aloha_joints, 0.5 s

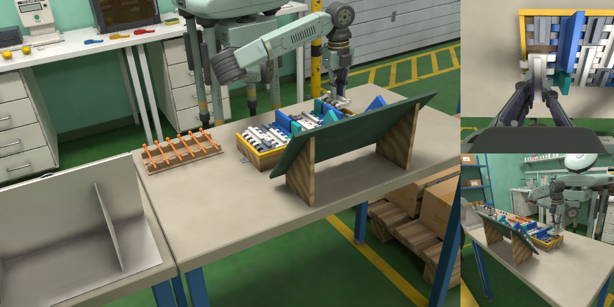R joints 46 108 -63 115 -61 105 -102, 587 109 960, 0 0 -100, 0 -100 0, 11. Torso joints 551. Base. Camera 1553 -634 1462, -81 29 -51, 39 91 -10
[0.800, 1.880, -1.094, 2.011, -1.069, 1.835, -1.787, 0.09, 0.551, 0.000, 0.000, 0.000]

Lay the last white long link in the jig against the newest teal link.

[0.816, 1.846, -1.133, 2.018, -1.119, 1.822, -1.821, 0.00, 0.552, 0.000, 0.000, 0.000]
